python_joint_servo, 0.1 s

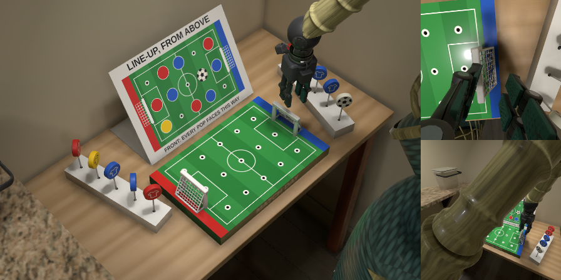R joints 151 33 -10 118 -47 -32 45, 601 -472 159, 3 -1 -100, -50 -87 -1, 36. Torso joints 668. Camera 10 686 1462, 39 -52 -76, -79 -61 0
arm.servo_j([2.637, 0.573, -0.174, 2.058, -0.815, -0.550, 0.786])
arm.gripper.move(0.036)
torso.move(0.668)

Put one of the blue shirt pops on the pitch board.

arm.servo_j([2.648, 0.510, -0.247, 2.064, -0.729, -0.499, 0.954])
